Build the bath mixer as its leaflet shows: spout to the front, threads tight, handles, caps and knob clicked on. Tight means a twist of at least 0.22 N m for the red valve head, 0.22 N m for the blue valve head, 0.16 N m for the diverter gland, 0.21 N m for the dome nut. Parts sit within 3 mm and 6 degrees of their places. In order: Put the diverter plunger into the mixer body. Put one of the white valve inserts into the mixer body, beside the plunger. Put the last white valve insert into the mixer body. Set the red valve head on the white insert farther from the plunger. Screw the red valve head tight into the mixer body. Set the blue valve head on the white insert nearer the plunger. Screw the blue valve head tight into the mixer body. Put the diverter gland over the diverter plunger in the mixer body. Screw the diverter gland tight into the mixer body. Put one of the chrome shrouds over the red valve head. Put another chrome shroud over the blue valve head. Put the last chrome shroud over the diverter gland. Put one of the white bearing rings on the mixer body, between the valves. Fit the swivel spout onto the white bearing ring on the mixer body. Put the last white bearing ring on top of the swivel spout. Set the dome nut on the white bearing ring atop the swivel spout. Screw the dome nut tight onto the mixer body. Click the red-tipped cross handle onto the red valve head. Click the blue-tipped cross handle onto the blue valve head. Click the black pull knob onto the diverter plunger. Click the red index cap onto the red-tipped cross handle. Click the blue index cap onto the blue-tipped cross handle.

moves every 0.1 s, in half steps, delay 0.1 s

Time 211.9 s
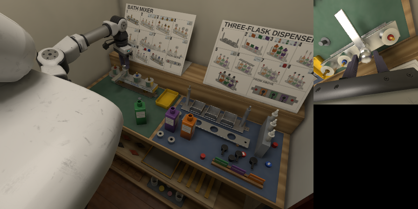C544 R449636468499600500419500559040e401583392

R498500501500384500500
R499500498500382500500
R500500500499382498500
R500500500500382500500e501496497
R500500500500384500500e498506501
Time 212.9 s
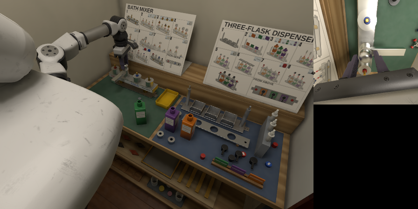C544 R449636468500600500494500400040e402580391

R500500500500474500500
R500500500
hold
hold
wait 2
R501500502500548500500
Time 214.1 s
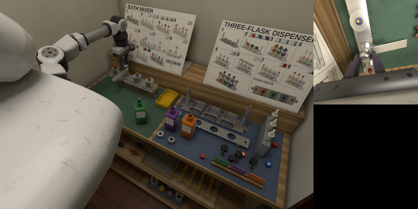C544 R449636468499600500442499419031e401583392

R500500500500620500500
R500500500500620500500
R500500500500620500500
R500500500500620500500
R500500500500620500500
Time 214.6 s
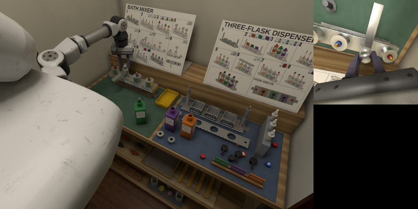C544 R449636468500600500401500515031e401587393

R500500500500620500500
R498500501502620499500
R498500501502620499500
R498500501501620502500
R498500501501620502500
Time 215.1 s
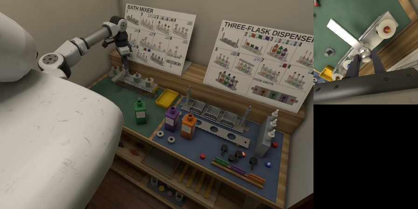C544 R449636468501600500468500595031e400590393

R498500501501620502500
R498500501503620501500
R498500501503620501500
R497500502503620501500
R498500504502620499500
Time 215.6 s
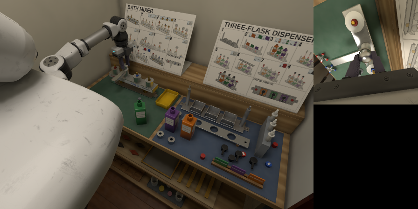C544 R449636467500600500577500564031e400593394

R499500503502620499500
R499500503503620501500
R499500503503612501510
R499500503502570499509
R499500503502526499500
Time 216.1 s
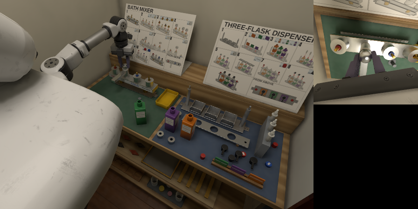C544 R449636467500600499594500467031e400595394

hold
R501500502500500500500
hold
hold
hold
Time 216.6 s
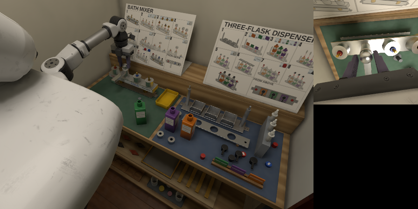C544 R449636468500600499593500462040e400595394

R500500500500452500500
R500500500500404500500
R500500500500382500500
R500500500500380500500
R500500500499380498500
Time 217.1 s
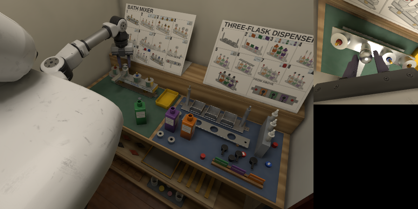C544 R449636468500600500596500527040e400593394

R500500500499380498500
R500500500500380500500
R500500500500382500500
R500500500500382500500
R500500500500380500500
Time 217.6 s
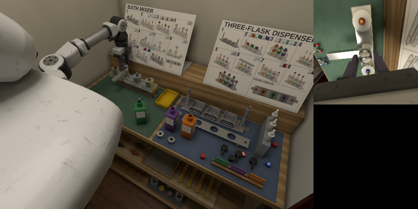C544 R449636468500600500521500598040e400591393

R500500500500380500500
R500500500499380498500
R500498500502380499500
R498500501500380500500
R500500500500382500500
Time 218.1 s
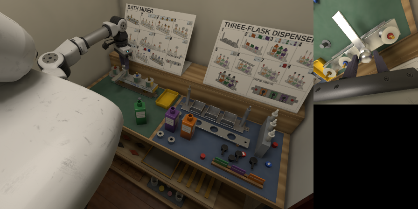C544 R449636468500600500422499563040e400587393

R500500500500382500500e502496499
R500500500500380500500
R500500500499380498500
R500500500500380500500
R498500501500380500500
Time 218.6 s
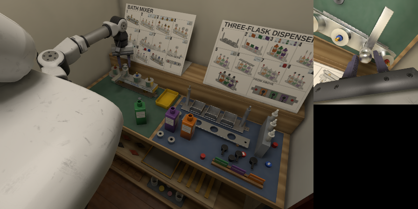C544 R449636468500600500408500461040e401585392

R500500500500380500500
R499500498500382500500
R499500498500382500500
R500498500500388500481
R500500500500428500500
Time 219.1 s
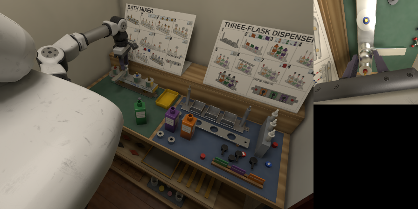C544 R448636468499600500482500402040e402582391

R500500500
R500500500500496500500
hold
hold
hold
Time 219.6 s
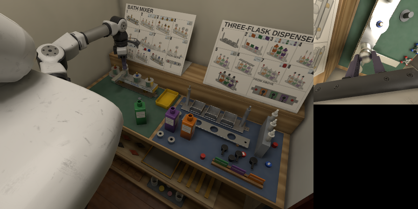C544 R448636467499600499513499401030e402580391

hold
R501500502502548499500
R501500502502598499500
R501500502500620500500
R501500502500620500500
R500500500502620499500
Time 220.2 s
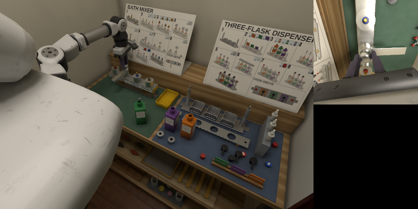C544 R448636468499600499459499409030e401582391

R500500500500620500500
R500500500500620500500
R500500500500618500500
R500500500500618500500
R500500500502620499500
